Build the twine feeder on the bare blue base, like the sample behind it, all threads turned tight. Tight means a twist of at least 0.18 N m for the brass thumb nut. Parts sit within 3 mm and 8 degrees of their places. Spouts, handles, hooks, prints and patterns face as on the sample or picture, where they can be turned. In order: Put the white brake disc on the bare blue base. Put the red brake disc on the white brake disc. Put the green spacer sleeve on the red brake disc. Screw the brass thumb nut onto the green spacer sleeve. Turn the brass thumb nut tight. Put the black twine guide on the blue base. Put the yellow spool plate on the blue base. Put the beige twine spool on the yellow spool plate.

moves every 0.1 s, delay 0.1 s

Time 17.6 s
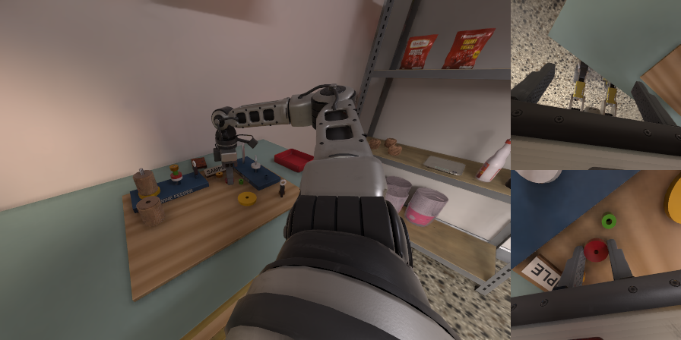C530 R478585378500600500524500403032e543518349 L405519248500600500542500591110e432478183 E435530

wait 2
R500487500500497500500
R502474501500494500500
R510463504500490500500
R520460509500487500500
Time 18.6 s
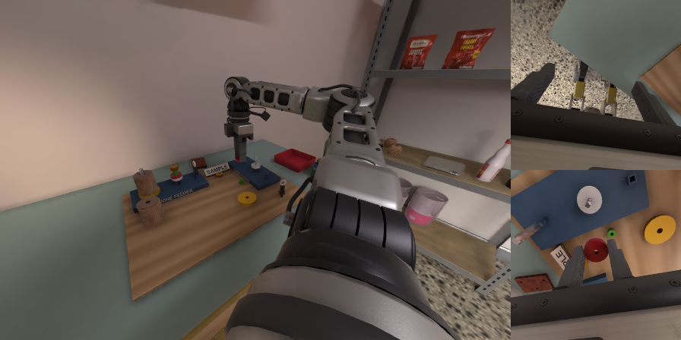C530 R493562384499600500549500413032e554518345 L405518248500600500542500591110e432478183 E435530

R526493510500491499500
R512509505500493499500
R503512502
hold
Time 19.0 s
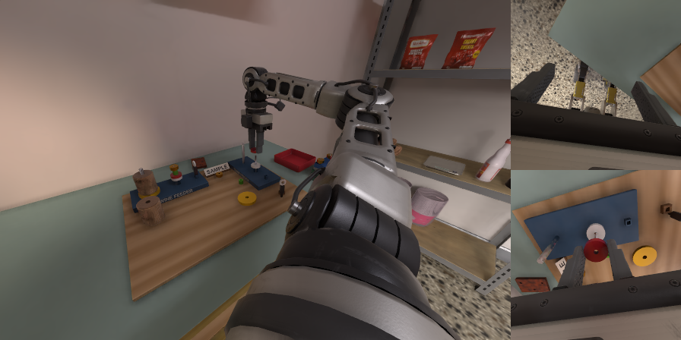C530 R502561388500600500559500419032e557518343 L405518248500600500542500591110e432478183 E435530

hold
R500500500
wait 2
R500501500
R500503500
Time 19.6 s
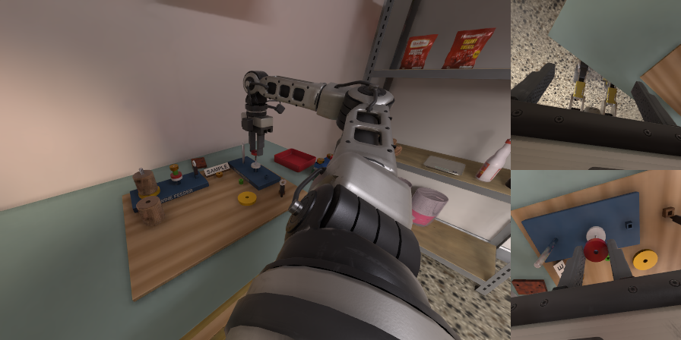C530 R502562388500600500559500419032e557518343 L405518248500600500542500591110e432478183 E435530

R500504500
R500505500
R500505500
R500504500
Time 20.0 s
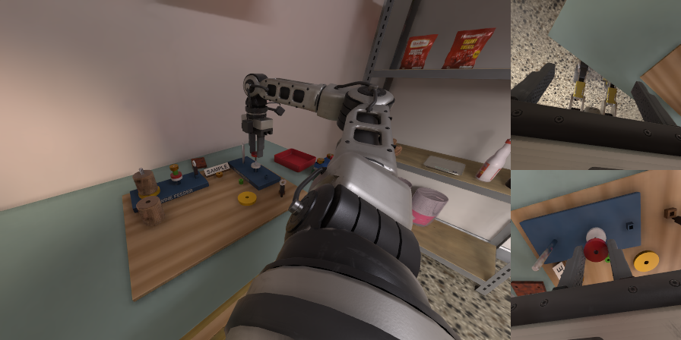C530 R502564388500600500559500419032e557518343 L405518248500600500542500591110e432478183 E435530

R500502500
hold
R500500500
hold
R500501500
R500506500
R500512500
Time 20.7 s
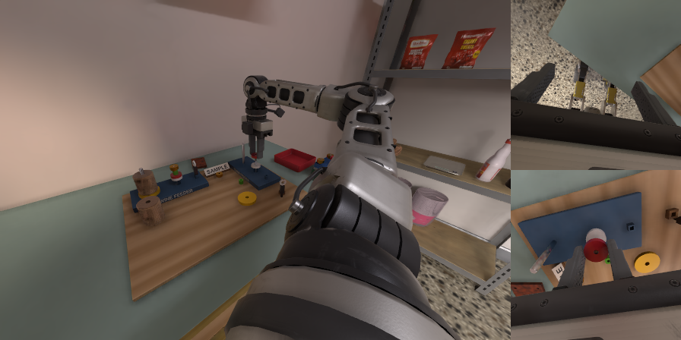C530 R502565388500600500559500419032e558518343 L405518248500600500542500591110e432478183 E435530

R500515500
R500515500
R500512500
R500508500
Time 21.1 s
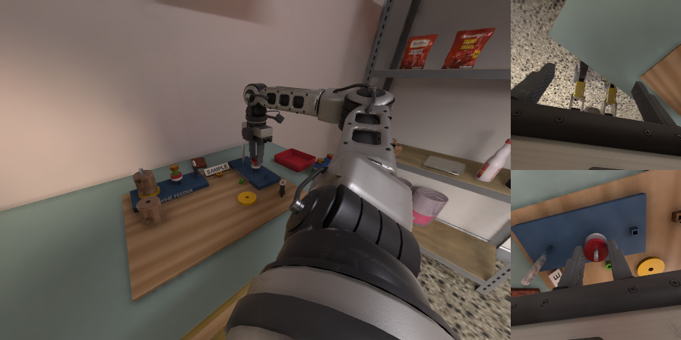C530 R502571388500600500559500419032e558519343 L405518248500600500542500591110e432478183 E435530

hold
R500501500
hold
hold
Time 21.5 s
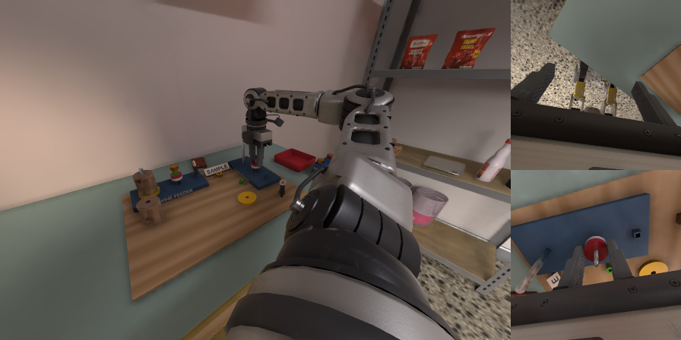C530 R502573388500600500559500419032e558519343 L405518248500600500542500591110e432478183 E435530

R500500500500500500510
hold
hold
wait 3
R500491500
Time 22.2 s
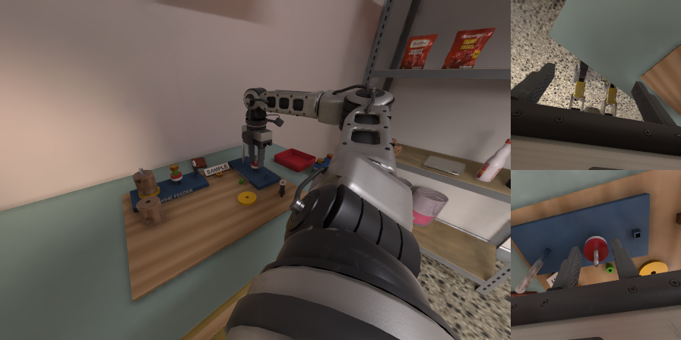C530 R502573388500600500559500419042e558519343 L405518248500600500542500591110e432478183 E435530

R499482498500500500489
R490483490
R481492481
R475503475
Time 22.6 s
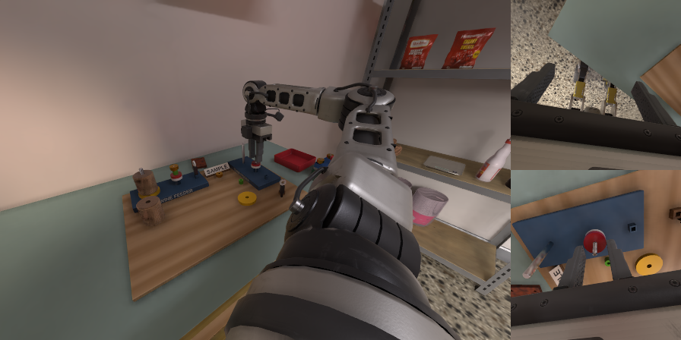C530 R499567385500600500559500419031e557519344 L405518248500600500542500591110e432478183 E435530

R474510474
R479516479
R487519487
R494519495
